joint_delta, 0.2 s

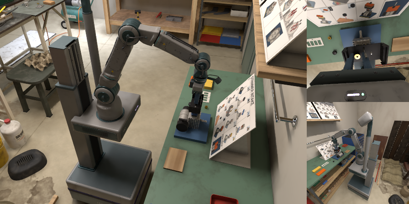R joints -5 18 2 99 -1 64 -171, 539 61 178, 0 0 -100, -3 -100 0, 25. Torso joints 384. Base. Camera 621 -967 987, -23 74 -63, 96 30 0

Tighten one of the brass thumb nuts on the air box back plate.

R500500500500500500502500 B500500500
